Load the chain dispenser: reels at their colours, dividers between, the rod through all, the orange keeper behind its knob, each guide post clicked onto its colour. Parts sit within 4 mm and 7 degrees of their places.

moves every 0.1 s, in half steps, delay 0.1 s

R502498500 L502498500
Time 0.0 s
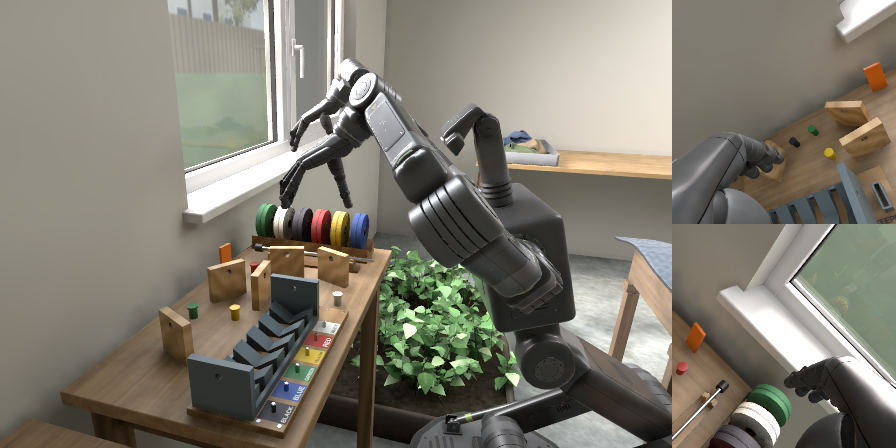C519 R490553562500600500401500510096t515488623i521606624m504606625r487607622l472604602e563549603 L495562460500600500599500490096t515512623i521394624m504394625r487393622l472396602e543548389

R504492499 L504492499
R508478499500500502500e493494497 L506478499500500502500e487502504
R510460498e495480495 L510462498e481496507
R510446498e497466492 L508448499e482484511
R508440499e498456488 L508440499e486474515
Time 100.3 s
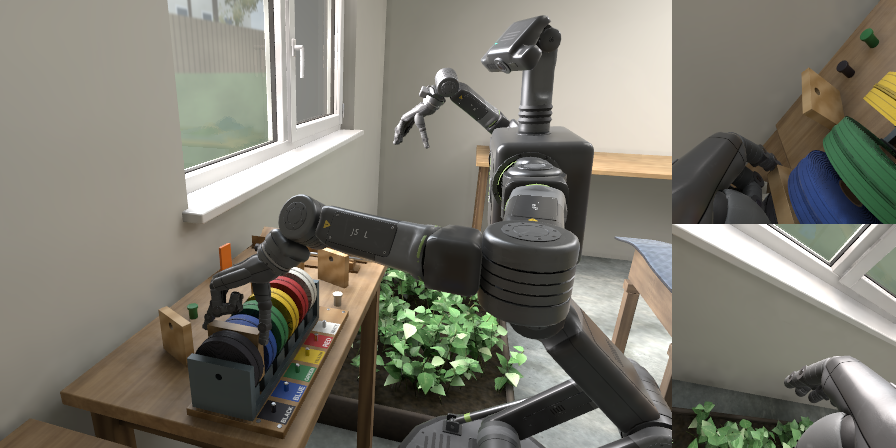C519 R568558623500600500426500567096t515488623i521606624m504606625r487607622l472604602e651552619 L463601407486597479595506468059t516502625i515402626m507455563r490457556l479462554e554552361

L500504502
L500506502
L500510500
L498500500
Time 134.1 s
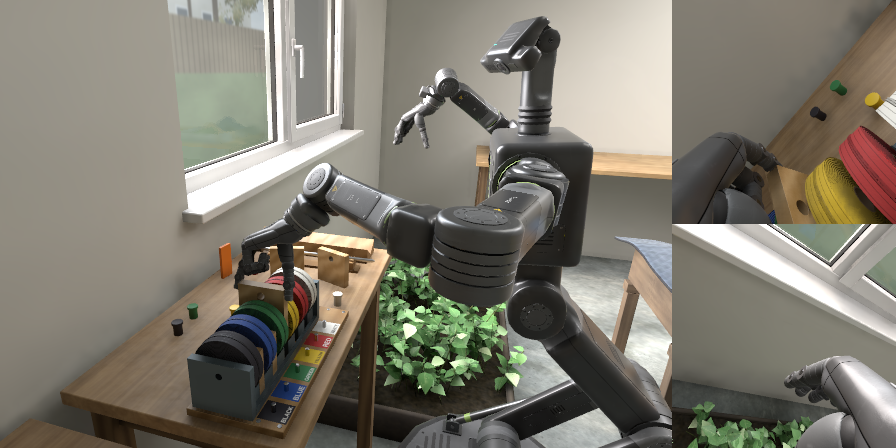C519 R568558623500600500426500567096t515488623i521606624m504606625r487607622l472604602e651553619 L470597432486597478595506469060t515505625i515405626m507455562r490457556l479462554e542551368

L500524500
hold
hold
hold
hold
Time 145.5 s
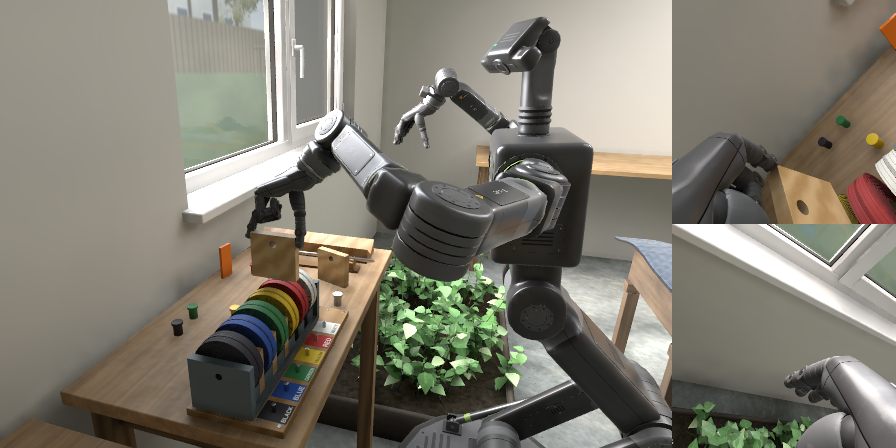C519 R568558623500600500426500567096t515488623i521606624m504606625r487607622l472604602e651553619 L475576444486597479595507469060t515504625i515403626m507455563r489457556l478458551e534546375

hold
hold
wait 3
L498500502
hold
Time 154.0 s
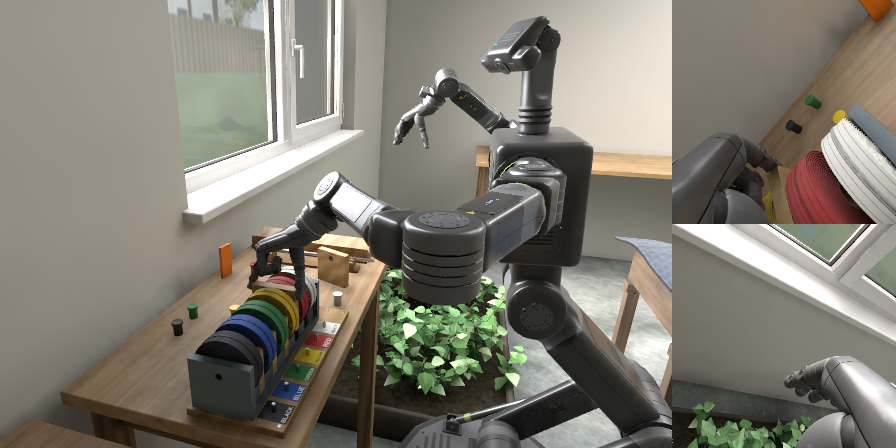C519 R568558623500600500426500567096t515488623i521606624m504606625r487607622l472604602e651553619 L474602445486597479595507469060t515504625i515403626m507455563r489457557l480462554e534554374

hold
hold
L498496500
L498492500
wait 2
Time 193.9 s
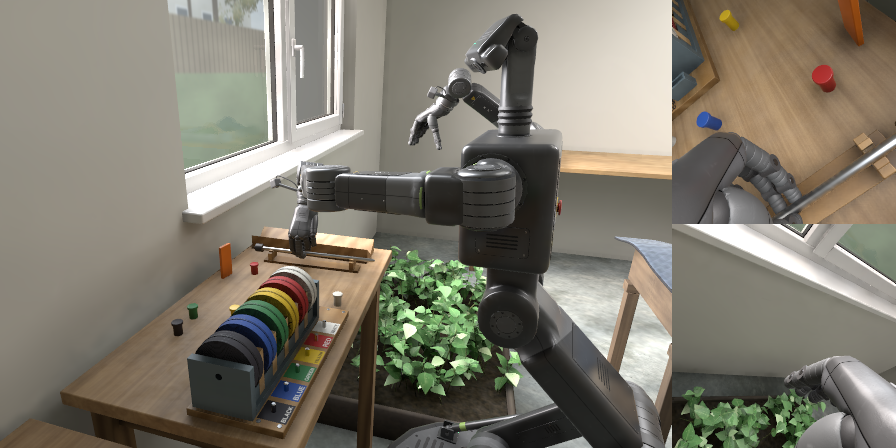C519 R579559621500600500439500579096t515488623i521606624m504606625r487607622l472604602e660553601 L481625546508595530525469592005t515463624i524444625m505444625r490460561l479461555e500561480

Li498509497r500499497l500499498
hold
Lr500499498l500499498
hold
hold
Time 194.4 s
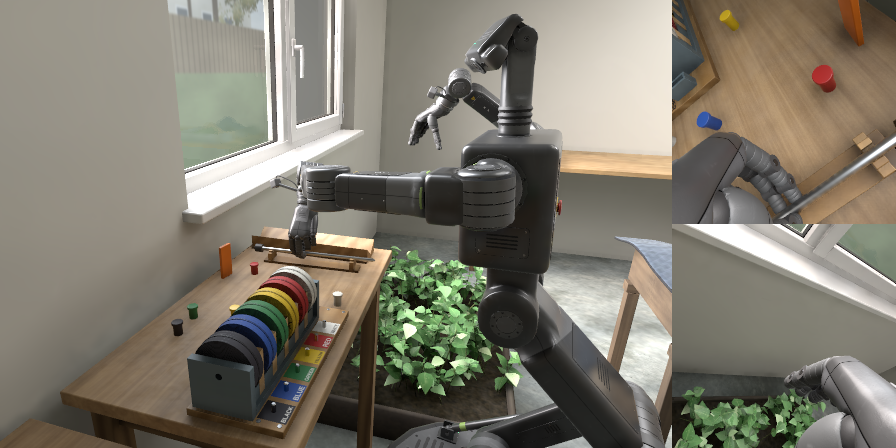C519 R579558620500600500439500579096t515488623i521606624m504606625r487607622l472604602e660553601 L480625546508595530525469592005t515463624i524444625m505444625r490459557l478460552e500561480

Li498510496r500499499l501501501
hold
hold
Ll501501501
hold
Ll501501501
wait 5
L502496496
hold
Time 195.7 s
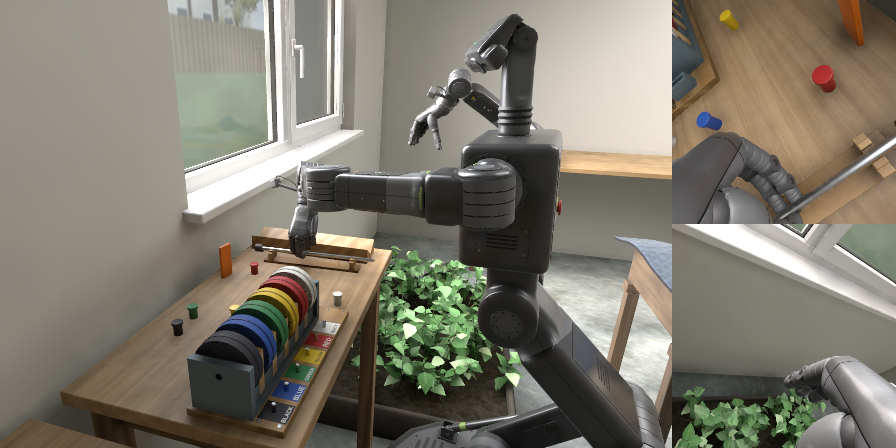C519 R579558620500600500439500579096t515488623i521606624m504606625r487607622l472604602e660553601 L480625546508595530525469592005t515463624i524444625m505444625r490458557l479461554e500561480

hold
hold
L502472498
L502450496500504500500
L506444490500516500500
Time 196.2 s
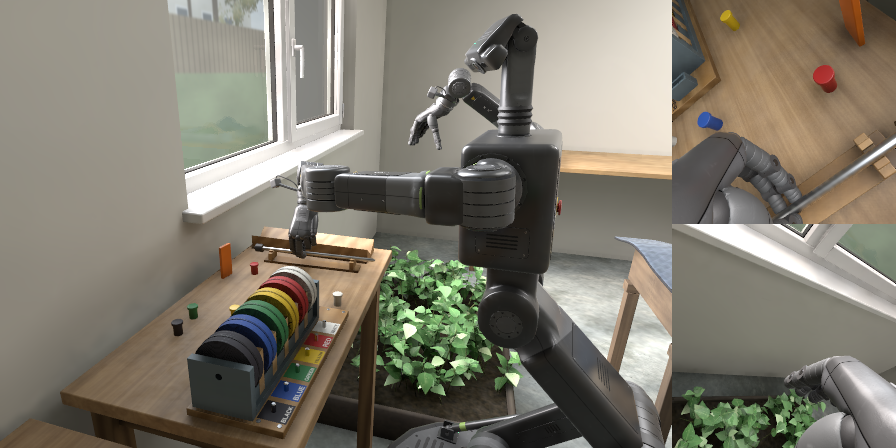C519 R579559621500600500439501579096t515488623i521606624m504606625r487607622l472604602e660553601 L481622546508595530525469592005t515463624i524444625m505444625r490458557l479461554e499559479

L511458482498530502500
L515474479498538502500e481476473
L515484479498540502500
L515492479500542502500
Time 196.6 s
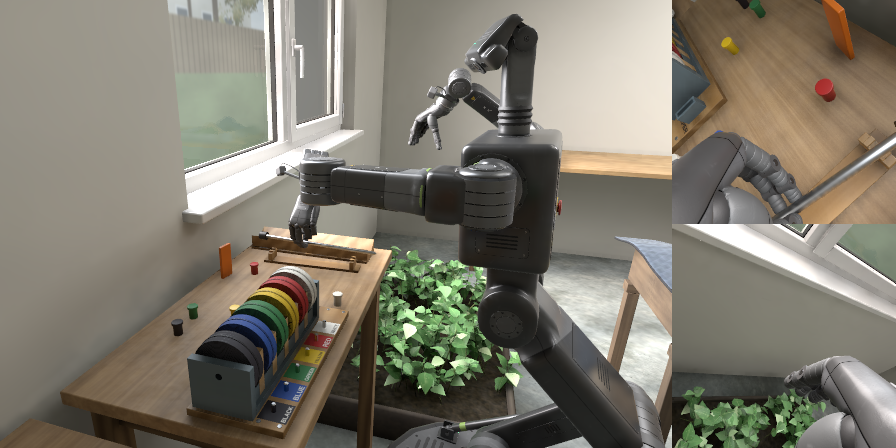C519 R579559620500600500439500579096t515488623i521606624m504606625r487607622l472604602e660553601 L483615544512595527540470587005t515463624i524444625m505444625r490458557l479461554e496555476

L515494479500542502500
L517494479498542502500
L517494479498542502500
L517492479498542502500
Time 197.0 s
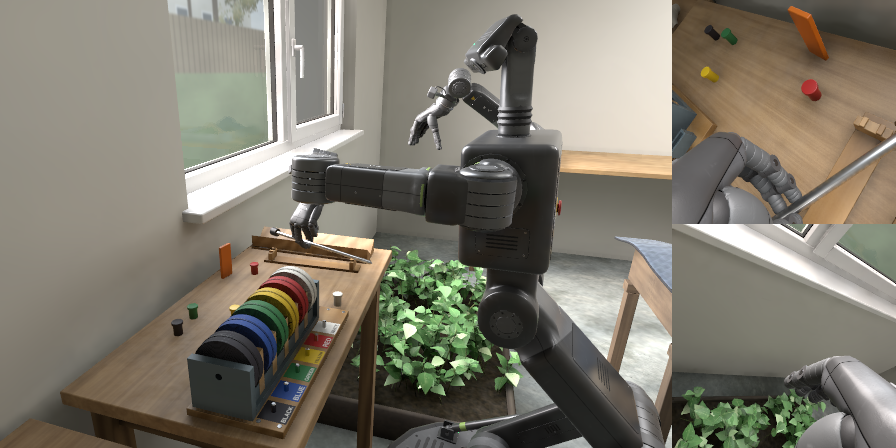C519 R579558620500600500439500579096t515488623i521606624m504606625r487607622l472604602e660553601 L486615540518596523563471572005t515463624i524444625m505444625r490458557l479461554e493553470

L515492479500542502500e487484473
L515492479500542502500
L515494479500542502500
L517494479498542502500
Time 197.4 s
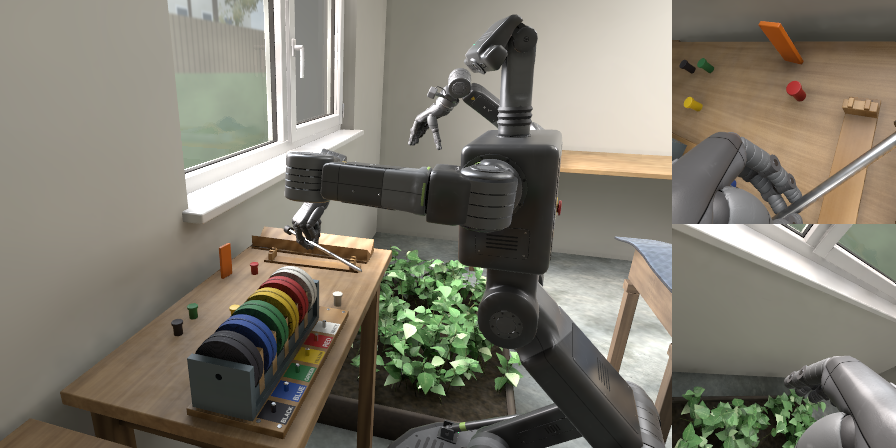C519 R579559620500600500439501579096t515488623i521606624m504606625r487607622l472604602e660553601 L489614536522596516581473552005t515463624i524444625m505444625r490458557l479461554e490551464

L517494479498542502500
L517492479498540502500
L517492479500542502500
L517492479500542502500e493486472
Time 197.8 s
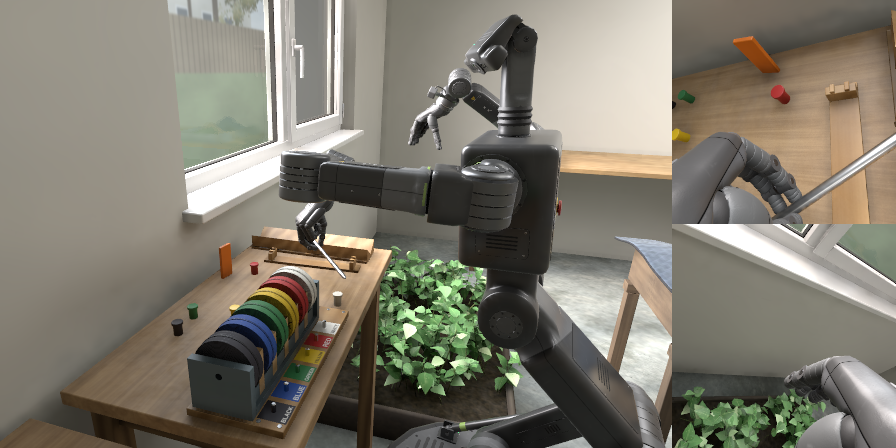C519 R579558620500600500439500579096t515488623i521606624m504606625r487607622l472604602e660553601 L493613532524597508594475524005t515463624i524444625m505444625r490458557l479461554e488549457

L517494479500542502500e493486472
L517494479498542502500e493488472
L517496479498542502500e493494472
L517492481498540502500e495492474
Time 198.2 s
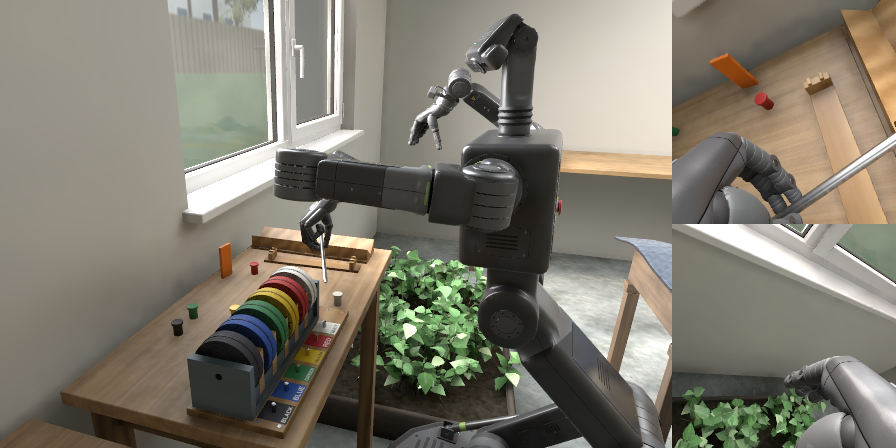C519 R579559620500600500439501579096t515488623i521606624m504606625r487607622l472604602e660553601 L496613529524597501597476500005t515463624i524444625m505444625r490458557l479461554e486547453

L515492481500538502500e495492472
L513494485500530502500e497492482
L509496488500522500500
L506496494500512500500
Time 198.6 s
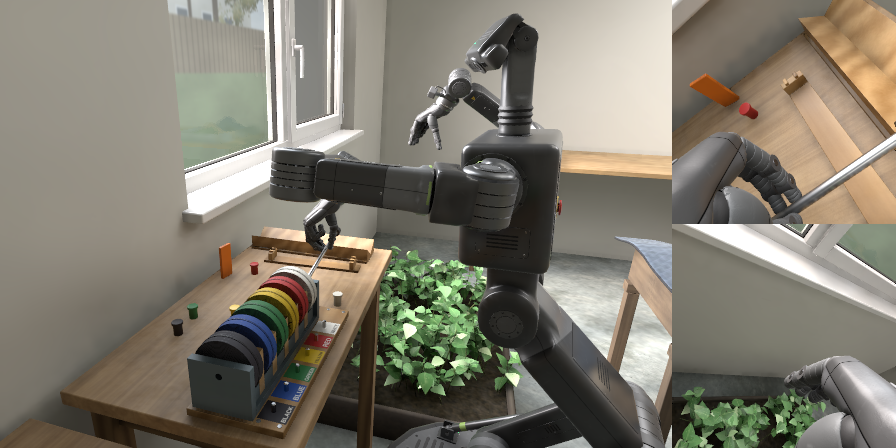C519 R579558620500600500439500579096t515488623i521606624m504606625r487607622l472604602e660552601 L499612525522597495595478477005t515463624i524444625m505444625r490458557l479461554e485546447

hold
hold
L500498498500500500500
hold
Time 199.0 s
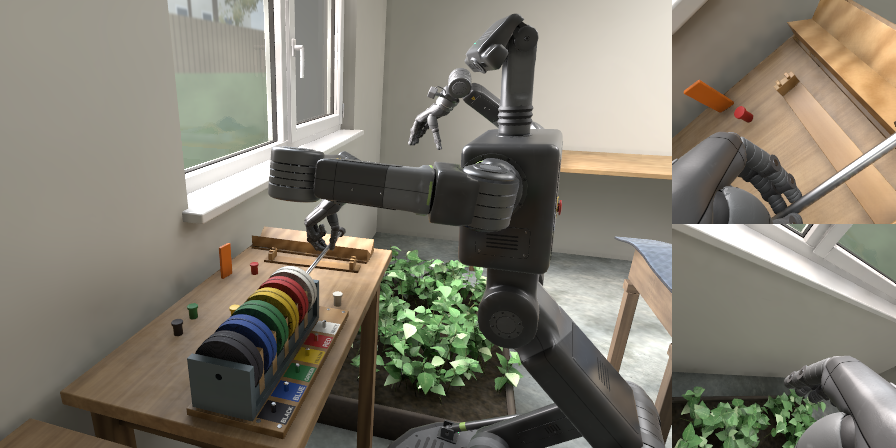C519 R579558620500600500439500579096t515488623i521606624m504606625r487607622l472604602e660552601 L499612525521597493593478471005t515463624i524444625m505444625r490458557l479461554e485546446

L500496494
L498496490
L496496488500502500500
L495496486
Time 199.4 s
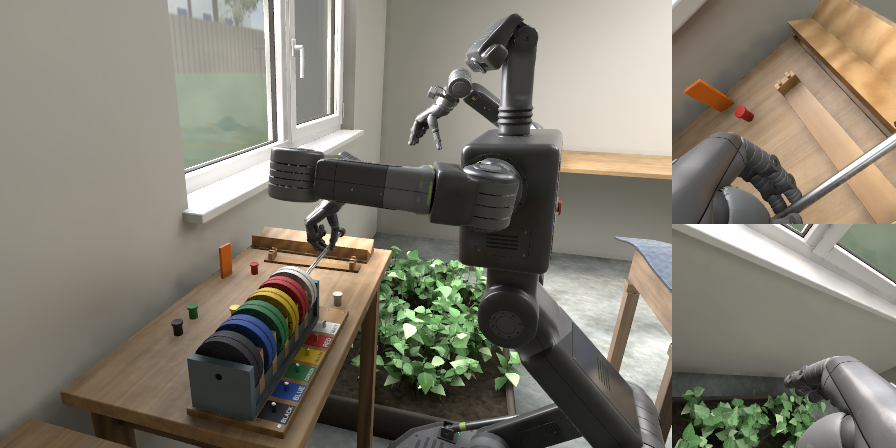C519 R579558620500600500439500579096t515488623i521606624m504606625r487607622l472604602e660552601 L499612524521597493593478471005t515463624i524444625m505444625r490458557l479461554e485546445

L497496486
L497496488
L498498490
L498498490
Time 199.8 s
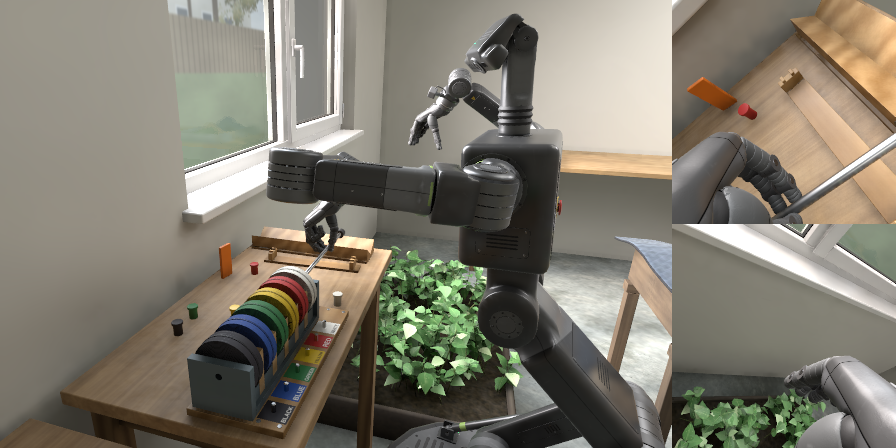C519 R579558620500600500439500579096t515488623i521606624m504606625r487607622l472604602e660552601 L498612522521597493593477471005t515463624i524444625m505444625r490458557l479461554e485545443

L498498490
L498498490
L495498488
L500498498
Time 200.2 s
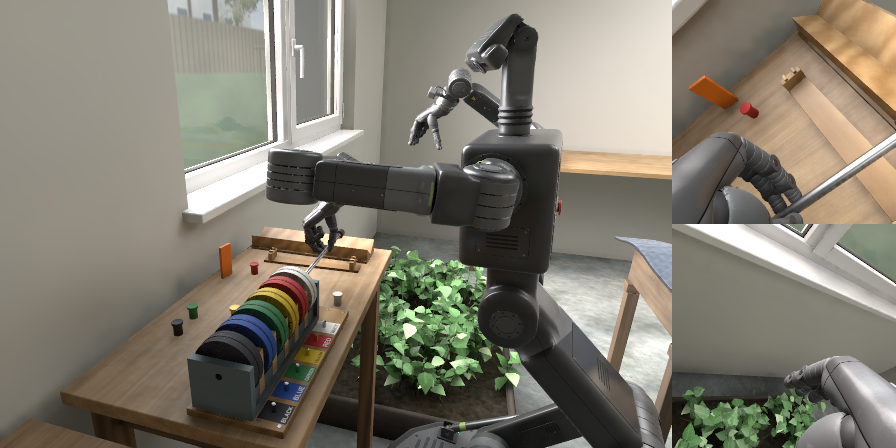C519 R579559621500600500439500579096t515488623i521606624m504606625r487607622l472604602e660552601 L498612521521597493593478470005t516463624i524444625m505444625r490458557l479461554e485546442

hold
hold
L500496498
hold
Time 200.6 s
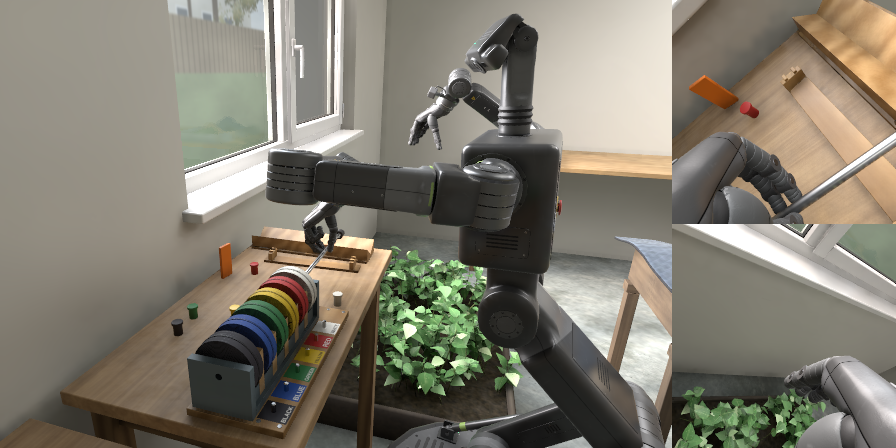C519 R579558620500600500439500579096t515488623i521606624m504606625r487607622l472604602e660552601 L498612521521597493593477470005t516463624i524444625m505444625r490458557l479461554e485546442

hold
L500498502
L502498506
L504498510
L504496510
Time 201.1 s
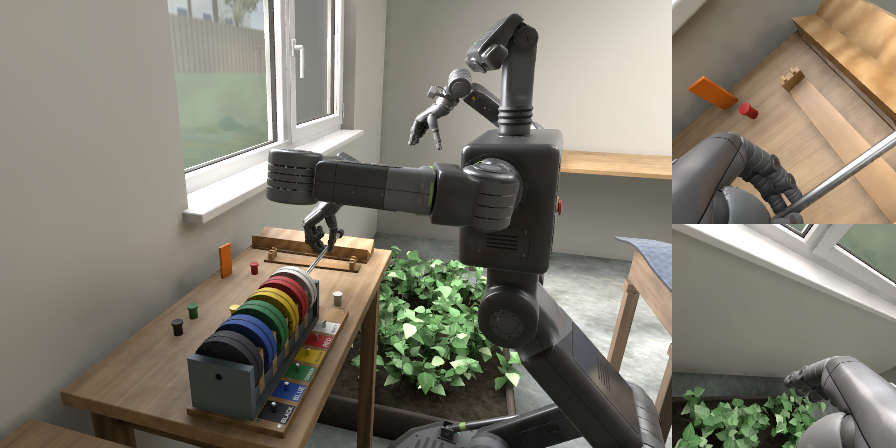C519 R579558620500600500439500579096t515488623i521606624m504606625r487607622l472604602e660552601 L498612522521597493593477471005t516463624i524444625m505444625r490458557l479461554e485546443

L502496506
hold
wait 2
L500496496
L500496492498500500500
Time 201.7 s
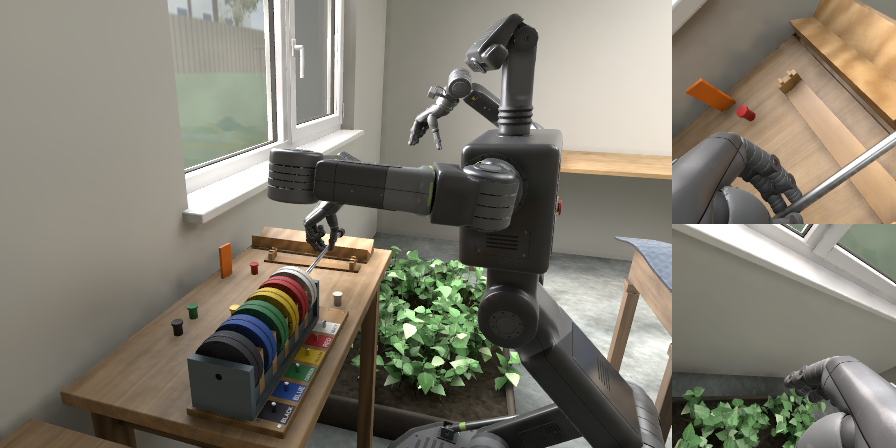C519 R579558620500600500439500579096t515488623i521606624m504606625r487607622l472604602e660552601 L499612523521597493593477471005t516463624i524444625m505444625r490458557l479461554e485546445

L497496488
L497496488
L497498488
L498498490
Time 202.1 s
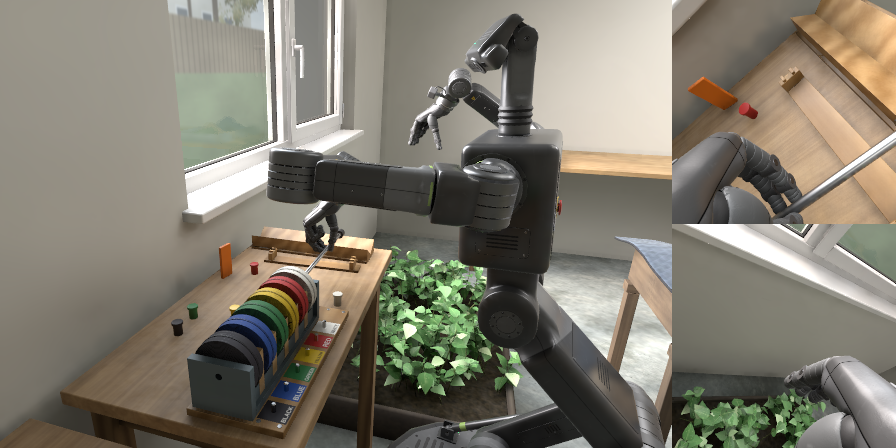C519 R579558620500600500439500579096t515488623i521606624m504606625r487607622l472604602e660552601 L498611521521597492593477471005t516463624i524444625m505444625r490458557l479461554e485546443

L498498490
L498498490
L500498498
hold
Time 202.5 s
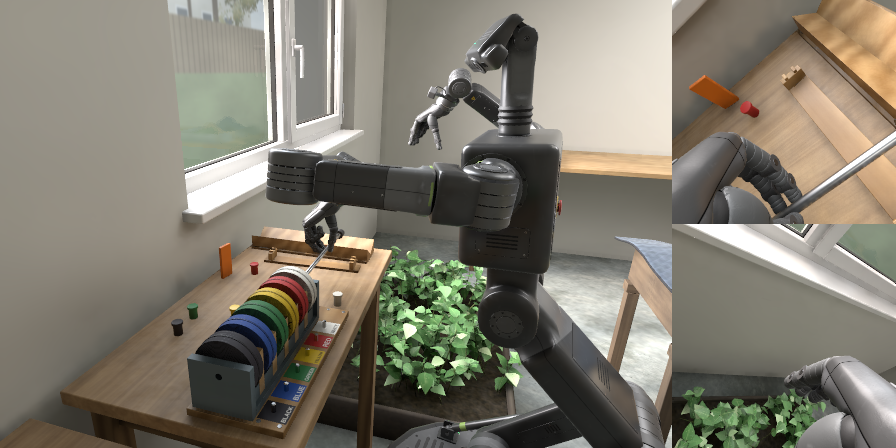C519 R579559621500600500439501579096t515488623i521606624m504606625r487607622l472604602e660552601 L498611521521597492593477471005t516463624i524444625m505444625r490458557l479461554e485546442

hold
L500496498
hold
hold
L500498502
